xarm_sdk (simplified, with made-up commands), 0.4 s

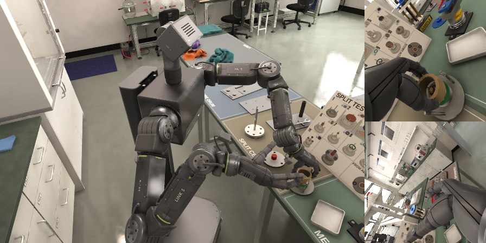R 476 -273 409, 69 73 5, 71 -65 -27, 81, tips 13 -10 103, 18 89 104, 3 90 105, -11 90 102, -24 88 86. L 580 12 79, 0 0 -100, -98 -19 0, 50, tips 12 -8 104, 20 -70 105, 6 -70 105, -9 -36 47, -19 -35 43. Base. Camera 434 -729 852, -36 72 -60, 92 39 -8
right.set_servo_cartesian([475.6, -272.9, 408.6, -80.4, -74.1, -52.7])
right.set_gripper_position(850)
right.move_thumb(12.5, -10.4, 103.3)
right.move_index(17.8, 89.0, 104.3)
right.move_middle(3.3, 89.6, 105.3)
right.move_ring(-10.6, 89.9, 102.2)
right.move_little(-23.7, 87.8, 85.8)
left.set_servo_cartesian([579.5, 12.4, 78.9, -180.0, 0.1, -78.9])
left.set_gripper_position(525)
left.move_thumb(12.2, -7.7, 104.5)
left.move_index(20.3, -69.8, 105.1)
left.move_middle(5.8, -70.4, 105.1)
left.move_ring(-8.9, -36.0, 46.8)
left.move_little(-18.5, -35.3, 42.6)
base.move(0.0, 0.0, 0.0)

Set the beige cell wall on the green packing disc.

right.set_servo_cartesian([475.6, -272.8, 408.6, -80.3, -74.2, -52.7])
left.set_servo_cartesian([578.9, 12.4, 71.0, -179.7, 0.0, -79.0])
left.set_gripper_position(371)
left.move_thumb(14.2, -20.7, 103.5)
left.move_index(19.1, -63.3, 105.3)
left.move_middle(5.8, -64.3, 104.1)
left.move_ring(-9.1, -36.2, 46.8)
left.move_little(-18.1, -34.8, 43.0)
base.move(-0.1, 0.1, 0.0)
